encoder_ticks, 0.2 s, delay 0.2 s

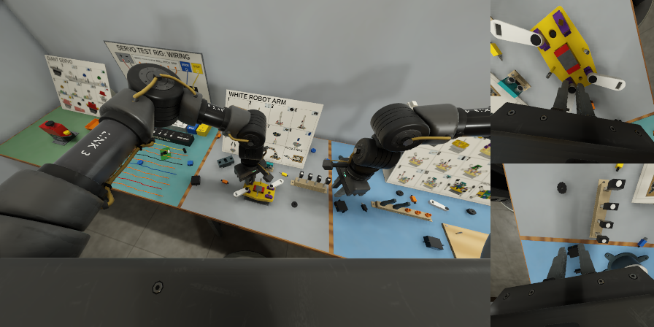R joints 101 51 -118 133 -71 -8 -102, 379 -325 946, 0 0 -100, 100 1 0, 23. L joints 91 -6 -116 90 -64 0 36, 454 -18 879, 0 0 -100, -49 87 0, 16. Torso joints 790. Base. Head 0 55. Camera 122 0 1475, 57 0 -82, 0 -100 0
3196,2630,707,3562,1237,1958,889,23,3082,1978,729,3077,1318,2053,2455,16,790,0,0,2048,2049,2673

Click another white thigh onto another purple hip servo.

3195,2630,707,3561,1238,1958,888,23,3085,1982,734,3082,1317,2056,2456,0,790,0,0,2048,2049,2673
